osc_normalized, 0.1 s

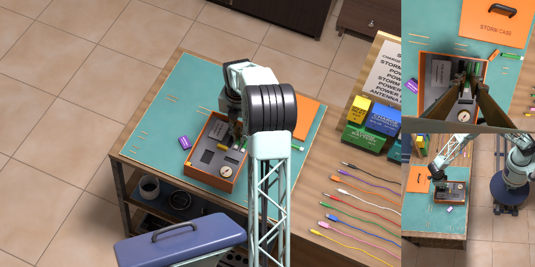R 780 165 895, -3 -12 -99, -23 -97 12, 15. Base. Camera -346 174 2612, 54 6 -84, 18 -98 4

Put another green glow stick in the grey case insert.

[0.000, 0.000, 0.000, 0.000, 0.000, 0.000, 0.72, 0.000, 0.000, 0.000]
